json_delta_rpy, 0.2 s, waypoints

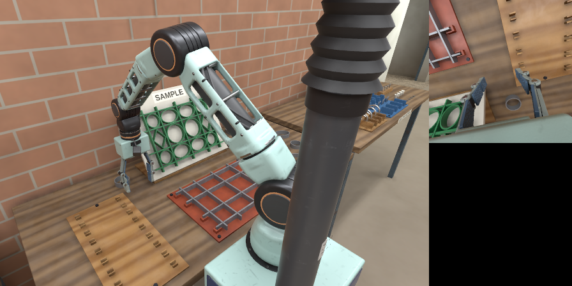R 563 81 79, -1 -1 -100, 0 100 -1, 80. Base. Camera -186 391 650, 66 -59 -48, -67 -75 0

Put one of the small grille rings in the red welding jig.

{"arm": {"position": {"x": 59.4, "y": 16.5, "z": 1.0}, "rotation": {"roll": 0.4, "pitch": -0.8, "yaw": 0.0}}, "base": {"forward": 0.0, "left": -0.2, "turn_left": 0.0}}
